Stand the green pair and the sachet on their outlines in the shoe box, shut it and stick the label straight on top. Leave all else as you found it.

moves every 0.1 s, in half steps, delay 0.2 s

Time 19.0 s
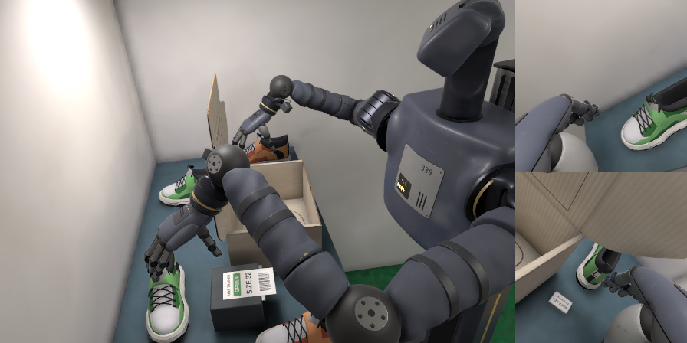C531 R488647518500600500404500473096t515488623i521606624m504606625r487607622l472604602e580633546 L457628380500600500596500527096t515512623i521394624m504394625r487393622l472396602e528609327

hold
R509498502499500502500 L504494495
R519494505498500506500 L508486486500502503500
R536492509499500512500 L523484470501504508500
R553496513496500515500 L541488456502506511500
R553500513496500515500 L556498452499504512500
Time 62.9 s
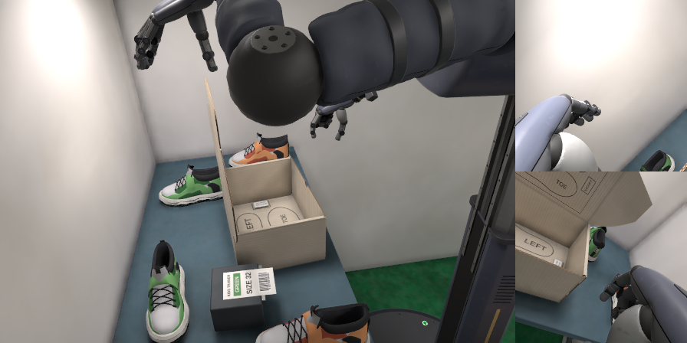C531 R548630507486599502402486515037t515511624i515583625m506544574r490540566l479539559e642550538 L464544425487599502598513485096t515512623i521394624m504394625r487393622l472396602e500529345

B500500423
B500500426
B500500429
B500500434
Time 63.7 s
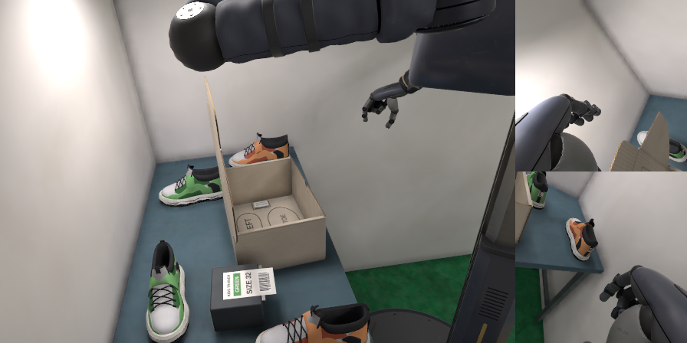C531 R590630522488599507418486555037t515511624i515583625m506544574r490540566l479539559e688550511 L479544484489599507583513445096t515512623i521394624m504394625r487393622l472396602e478529396

B500500474
R498498499 L497500498 B500500484
R497498500 L495500496 B500500493
R497500500 L498500496
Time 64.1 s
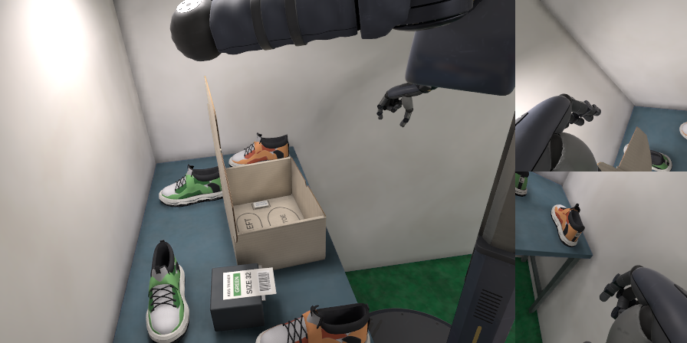C531 R599630523489599508423486562037t515511624i515583625m506544574r490540566l479539559e696550504 L485544494489599508578513438096t515512623i521394624m504394625r487393622l472396602e477529406

hold
L500500500
hold
hold
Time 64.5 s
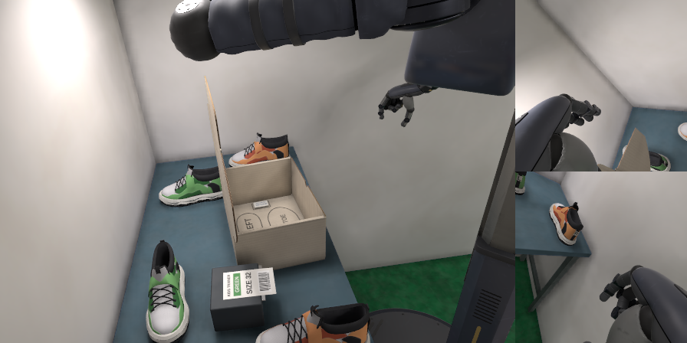C531 R599630523489599508423486562037t515511624i515583625m506544574r490540566l479539559e696550504 L485544494490599508578513438096t515512623i521394624m504394625r487393622l472396602e477529406

hold
Li499500500m500505500r500501500
Li497500500m500529496r500518501l500505503
Li496500500m501553477r501548490l503533506
Li495500500m502552460r502562461l507560489
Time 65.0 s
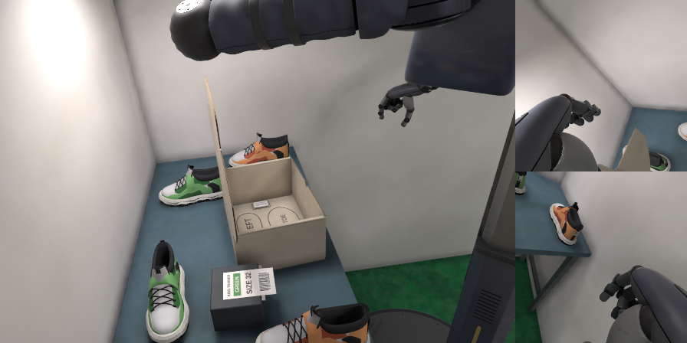C531 R599630523489599508423486562037t515511624i515583625m506544574r490540566l479539559e696550504 L485544494490599508578513438096t515512623i520394624m504404625r488398622l472397603e477529406

Lm502530456r502543450l507557460
Lm501510472r501517458l502529455
Lm500501489l500505470
Lm500501497r500500494l500498489
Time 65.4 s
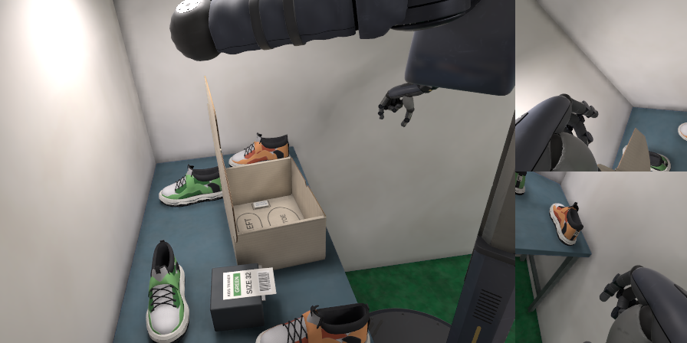C531 R599630523489599508423486562037t515511624i515583625m506544574r490540566l479539559e696550504 L485544494489599508578513438072t515512623i515395624m506456578r490460573l478463571e477529406

Lr501500498
Ll501500498
Lr500500499
hold
hold
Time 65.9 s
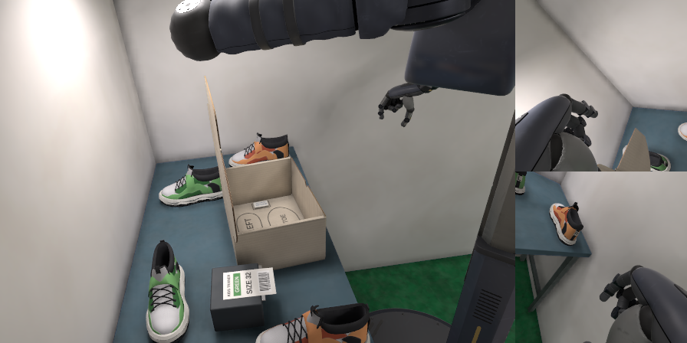C531 R599630523489599508423486562037t515511624i515583625m506544574r490540566l479539559e696550504 L485544494489599508578513438072t515512623i515395624m506457575r490460566l479461560e477529406

L493502490498504499500t500492502i500514502
L480504477495510496500t500488502i500517502
L463514457493516492500t500488501i500515501
L450524440492520491500t500489500i500511500
L444532428492520494500t500491500i500511500
